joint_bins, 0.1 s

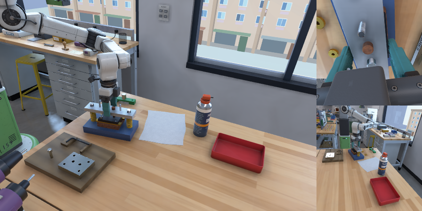R joints -60 69 93 100 -69 -91 -50, 765 44 113, 0 0 -100, 16 -99 0, 64. Torso joints 593. Base. Camera 1285 -685 667, -31 80 -51, 92 39 4

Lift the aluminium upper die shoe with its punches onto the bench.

128 128 128 128 128 128 128 124 128 128 128 128
